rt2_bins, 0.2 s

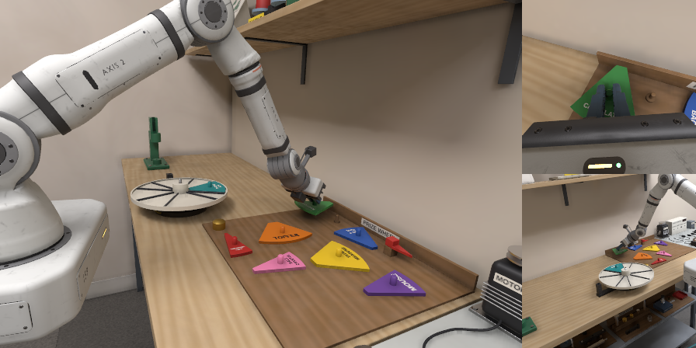R 725 267 62, 65 46 -61, 57 -82 -1, 11. Camera 315 -546 374, 27 93 -26, 96 -27 3

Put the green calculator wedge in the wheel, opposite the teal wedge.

0 118 131 164 132 137 121 255
